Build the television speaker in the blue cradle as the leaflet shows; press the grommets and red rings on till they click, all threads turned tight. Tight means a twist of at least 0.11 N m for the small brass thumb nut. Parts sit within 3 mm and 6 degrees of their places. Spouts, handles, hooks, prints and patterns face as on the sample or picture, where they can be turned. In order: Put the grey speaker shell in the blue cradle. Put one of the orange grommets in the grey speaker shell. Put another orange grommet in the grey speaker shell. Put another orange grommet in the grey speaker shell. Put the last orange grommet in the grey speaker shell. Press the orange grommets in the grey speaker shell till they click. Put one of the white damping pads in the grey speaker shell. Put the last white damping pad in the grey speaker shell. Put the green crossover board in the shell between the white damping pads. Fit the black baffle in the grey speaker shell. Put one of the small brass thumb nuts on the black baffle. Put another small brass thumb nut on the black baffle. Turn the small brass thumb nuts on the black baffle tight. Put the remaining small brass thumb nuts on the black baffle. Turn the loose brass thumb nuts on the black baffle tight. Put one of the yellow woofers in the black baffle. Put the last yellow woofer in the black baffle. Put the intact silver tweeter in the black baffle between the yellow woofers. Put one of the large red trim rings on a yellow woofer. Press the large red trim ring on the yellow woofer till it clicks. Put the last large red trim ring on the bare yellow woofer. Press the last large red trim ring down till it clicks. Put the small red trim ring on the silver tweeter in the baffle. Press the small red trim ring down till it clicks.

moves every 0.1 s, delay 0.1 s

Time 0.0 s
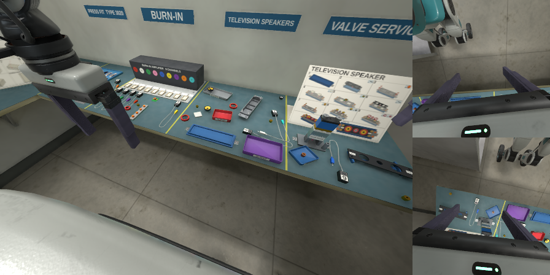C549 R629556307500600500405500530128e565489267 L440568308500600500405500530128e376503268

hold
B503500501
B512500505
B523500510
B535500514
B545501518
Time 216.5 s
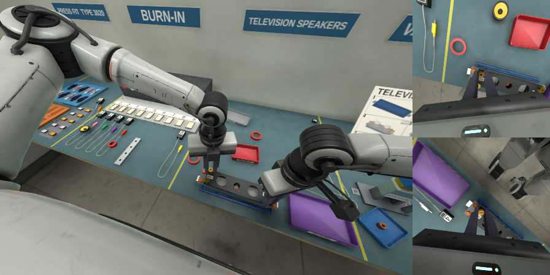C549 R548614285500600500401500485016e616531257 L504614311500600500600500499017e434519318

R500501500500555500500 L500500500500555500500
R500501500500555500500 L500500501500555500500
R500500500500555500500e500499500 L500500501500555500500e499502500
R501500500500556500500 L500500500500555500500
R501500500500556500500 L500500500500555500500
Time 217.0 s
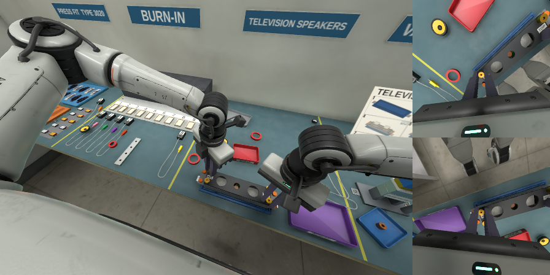C549 R548614285500600500438500578016e616531257 L504614311500600500549500413017e433522319

R500500500500555500500e499500501 L500500500500555500500
R500500500500555500500 L500500501500555500500
R500500500500555500500 L500500500500556500500
R500500500500555500500e501500499 L500500500500556500500e499501500
R500500499500555500500 L500500500500555500500
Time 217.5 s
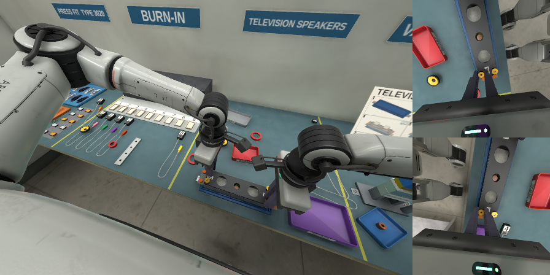C549 R548614286500600500537500593016e616532257 L504615311500600500449500414017e433525319

R500500499500555500500 L500500500500555500500
R500500499500555500500 L500500500500555500500
R500500499500555500500e502499499 L500500500500555500500e500499500
R500500499500555500500 L500500500500555500500
R500500499500555500500 L500500500500555500500
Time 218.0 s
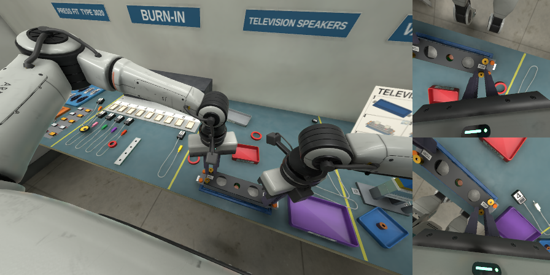C549 R548614286500600500599500515016e616532257 L504614311500600500400500501017e432525319

R500500499500556500500 L500500500500555500500
R500500499500556500500e500500500 L500500500500555500500
R500500499500543500510 L500500500500543500510
R500500499500520500507 L500500500500521500506
hold
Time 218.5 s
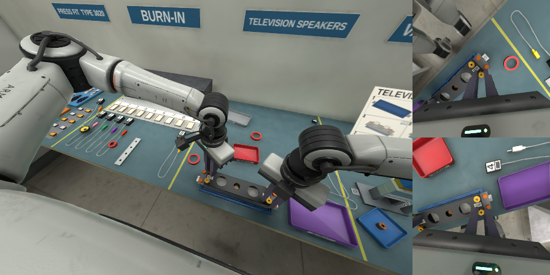C549 R548615286500600500567500426016e616533257 L504615311500600500444500583017e432527320

hold
R500500501
hold
R499500500500488500500 L500500500500487500500
R499500500500465500500 L500500500500465500500e500495499
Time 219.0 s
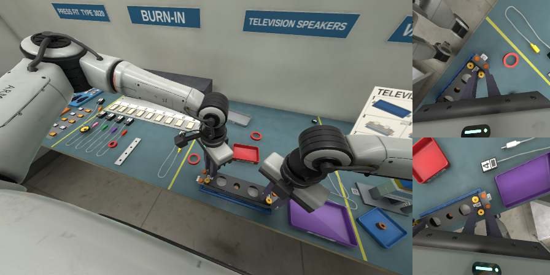C549 R548615285500600500564500423023e616533257 L504615311500600500448500586023e432527320

R500500500500450500500e500497500 L500500500500450500500
R501500500500446500500 L500499500500446500500
R500500500500445500500 L500499500500445500500
R500500500500444500500 L499501500500445500500
R500500501500444500500 L500500500500445499500
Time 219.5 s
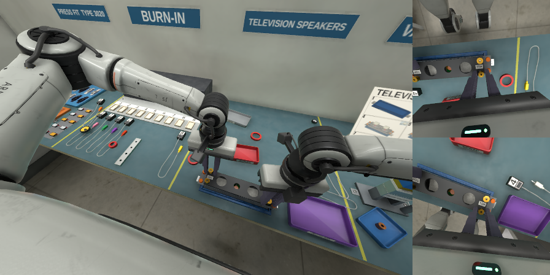C549 R548615285500600500600500499023e616533257 L504615311500600500401500516023e433525319

R500500500500445500500e498497501 L500500500500445499500
R500500500500445500500 L500500500500445500500
R500500500500445500500 L500500500500445500500e502495499
R500500500500445500500 L500500500500445500500
R500499500500445500500 L500500500500445500500
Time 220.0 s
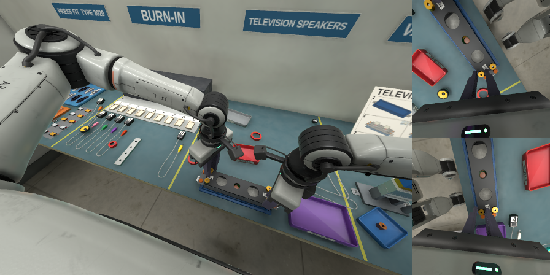C549 R548614285500600500551500586023e616532257 L504614311500600500437500423023e433524319

R500500500499445500500e499498501 L500500500500445500500
R500500500499445500500 L500500500500445500500
R500500500500445500500 L500500500500444500500e501494499
R500500500500445500500 L500500500500444500500
R500500500500445500500e500497500 L500499500500445500500
